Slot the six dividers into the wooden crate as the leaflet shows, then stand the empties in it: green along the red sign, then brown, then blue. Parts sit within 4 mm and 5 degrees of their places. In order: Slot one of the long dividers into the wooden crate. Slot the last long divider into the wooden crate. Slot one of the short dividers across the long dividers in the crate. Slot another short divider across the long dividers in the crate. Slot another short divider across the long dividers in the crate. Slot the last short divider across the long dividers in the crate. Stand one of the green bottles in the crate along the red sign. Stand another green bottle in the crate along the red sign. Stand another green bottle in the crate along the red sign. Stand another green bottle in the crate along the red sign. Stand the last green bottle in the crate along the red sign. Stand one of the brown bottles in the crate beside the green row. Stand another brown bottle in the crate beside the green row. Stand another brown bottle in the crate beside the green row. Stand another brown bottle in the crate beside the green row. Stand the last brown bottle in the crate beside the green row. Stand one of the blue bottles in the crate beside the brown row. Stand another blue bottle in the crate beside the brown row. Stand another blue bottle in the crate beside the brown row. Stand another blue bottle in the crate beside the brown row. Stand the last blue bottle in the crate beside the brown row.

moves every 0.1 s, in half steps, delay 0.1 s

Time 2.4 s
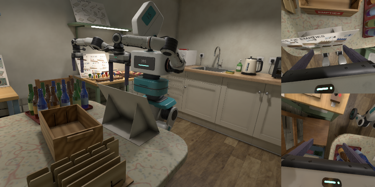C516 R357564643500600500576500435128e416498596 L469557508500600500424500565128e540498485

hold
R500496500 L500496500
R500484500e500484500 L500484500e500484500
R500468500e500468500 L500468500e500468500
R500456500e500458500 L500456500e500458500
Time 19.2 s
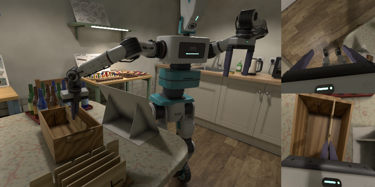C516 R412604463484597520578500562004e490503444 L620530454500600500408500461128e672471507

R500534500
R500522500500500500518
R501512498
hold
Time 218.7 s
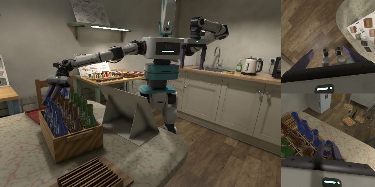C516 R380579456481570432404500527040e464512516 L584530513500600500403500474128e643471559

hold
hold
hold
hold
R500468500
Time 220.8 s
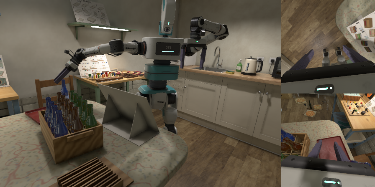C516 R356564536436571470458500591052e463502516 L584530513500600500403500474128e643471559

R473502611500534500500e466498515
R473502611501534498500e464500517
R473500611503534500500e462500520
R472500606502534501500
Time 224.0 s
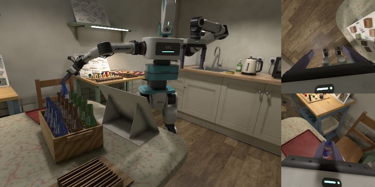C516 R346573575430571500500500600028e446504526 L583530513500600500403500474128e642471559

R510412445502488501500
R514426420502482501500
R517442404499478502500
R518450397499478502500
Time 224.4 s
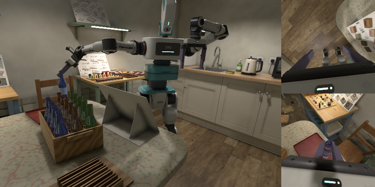C516 R349557559430571491487500599028e455498520 L584530513500600500403500474128e642471559

R518452397500478500500e547476480
R519452395500478500500e547472482
R519454395499478502500e544478485
R518454397499476502500e539482489
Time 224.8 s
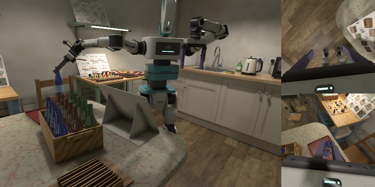C516 R354547536433571480471500596028e466493516 L584530513500600500403500474128e643471559

R518452397499476502500e533482492
R521452396500478500500e532482493
R522452398500478500500e528482495
R521452396499478502500e524484497
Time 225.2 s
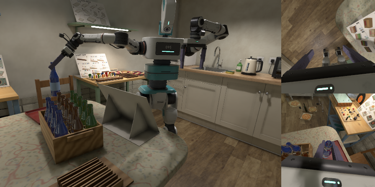C516 R358536513437571469455500589028e473489514 L584530513500600500403500474128e643471559

R521454396499478502500e518480500
R520454398499478502500e511480502
R522452398499478502500e506482502
R521452399500478500500e500486503
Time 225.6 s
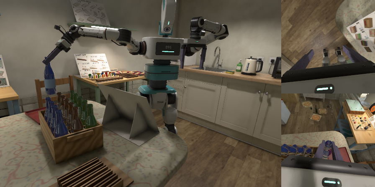C516 R363526490443571459441500581028e476486515 L584530513500600500403500474128e643471559

R520456404500478500500
R517472422499482502500
R513488442497486500500
R508500467497492500500
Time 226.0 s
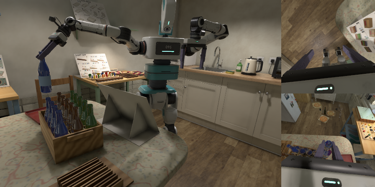C516 R367520473449571451430500572028e475484515 L584530513500600500403500474128e643471559

R502506489
R503506497
hold
hold
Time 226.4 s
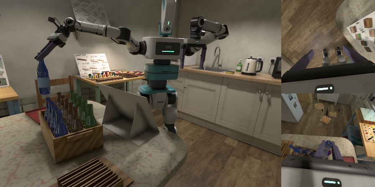C516 R367521471450571450430500571028e475485515 L584530513500600500403500474128e643471559

hold
R499498502
hold
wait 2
R500520500
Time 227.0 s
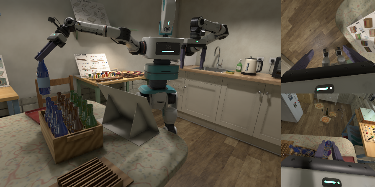C516 R367521471450571450430500571028e475485515 L584530513500600500403500474128e643471559

R500544500501500498500
R500572500503500500500
R500590500503500500500
R500600500
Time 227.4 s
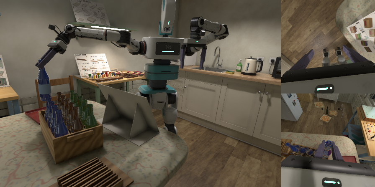C516 R367539471450571451430499571028e475492514 L584530513500600500403500474128e643471559

R502602501
R502602501
R502602501
R502600501
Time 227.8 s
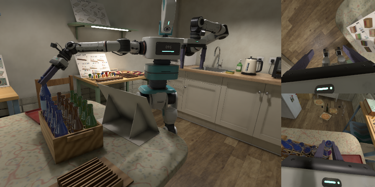C516 R367559471450571451430499571028e475503513 L584530513500600500403500474128e643471559

R502592501
R502572501
R500550503
R502532501
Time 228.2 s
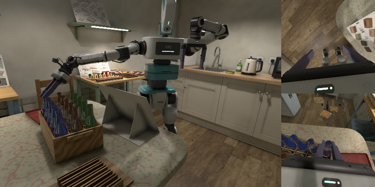C516 R367577471450571451430499571028e474513514 L584530513500600500403500474128e643471559

R502522501500500500524e499504502
R502512501
hold
R500502500501500498500
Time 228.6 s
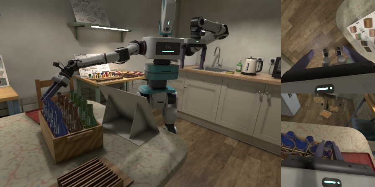C516 R367579471450571451430499571052e474513514 L584530513500600500403500474128e643471559

hold
hold
hold
hold
R500474500
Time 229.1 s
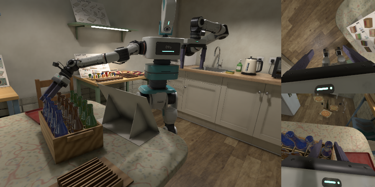C516 R367579471450572451430499571052e473513514 L584530513500600500403500474128e643471559

R502446501
R506426505
R513416509500500500540
R529418522500500500540
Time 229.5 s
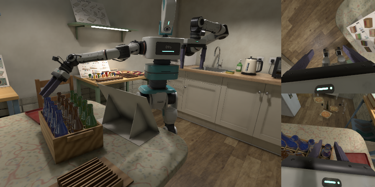C516 R368566472450572451430499571052e476505512 L584530513500600500403500474128e643471559

R542426534500500500540
R551432539500500500540
R551440539501500498540
R541454533501500498534
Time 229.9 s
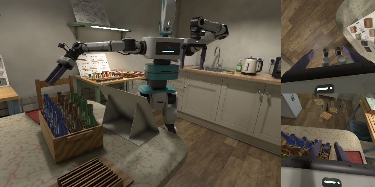C516 R378550479450571451430500571077e488496511 L584530513500600500403500474128e643471559

R527468524e527474502
R515484513e511484502
Re504492501
hold
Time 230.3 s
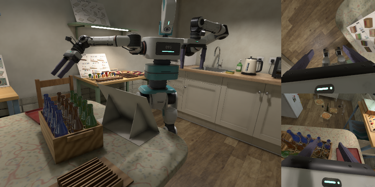C516 R383544484450572451430500571100e491492512 L584530513500600500403500474128e643471559

hold
hold
hold
hold
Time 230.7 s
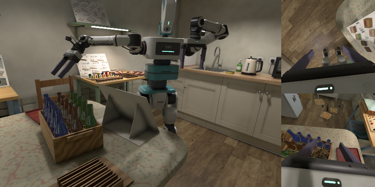C516 R383544484450572451430500571100e491492512 L584530513500600500403500474128e643471559

hold
hold
hold
hold
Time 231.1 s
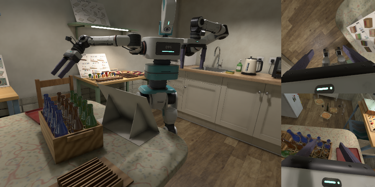C516 R383544484450572451430500571100e491492512 L584530513500600500403500474128e643471559

done
